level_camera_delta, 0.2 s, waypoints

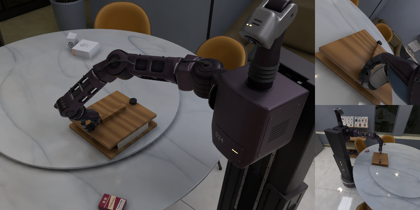R -260 932 993, 0 100 0, 65 0 76, 27, tips 12 19 104, 21 58 105, 6 59 105, -9 36 47, -18 35 43. Base. Camera 1020, 1 63 77, 100 -2 0

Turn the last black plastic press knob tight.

R499500500500491500501t500498500i500502500m500502500r500500500l500500500 B500500500
